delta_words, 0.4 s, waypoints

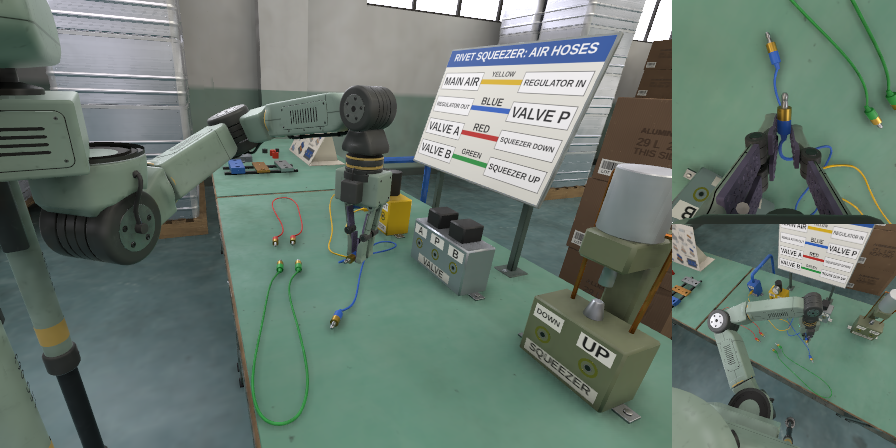R 54 280 568, 0 100 -1, -83 1 56, 13. Base. Camera 382, 2 38 92, 100 -4 0

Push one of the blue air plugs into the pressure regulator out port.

R left 1 away 64 cw 49 close 13 B500500500
